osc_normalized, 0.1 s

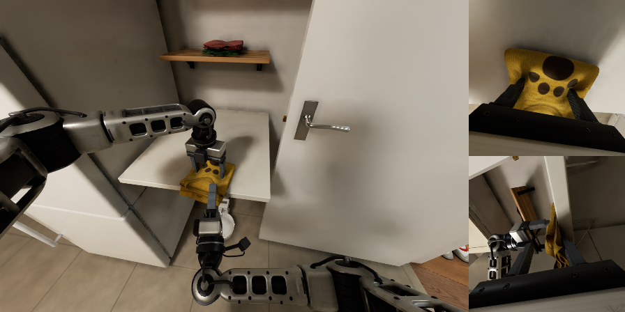R 404 71 885, 97 5 22, 22 1 -98, 56. L 495 99 881, 0 0 -100, -27 -96 0, 84. Base. Camera 125 2 1265, 76 2 -65, 3 -100 0

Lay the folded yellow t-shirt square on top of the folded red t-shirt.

[0.008, 0.002, -0.001, 0.001, 0.081, -0.001, -0.01, 0.000, 0.000, 0.000, 0.000, 0.000, 0.000, -0.53, 0.000, 0.000, 0.000]
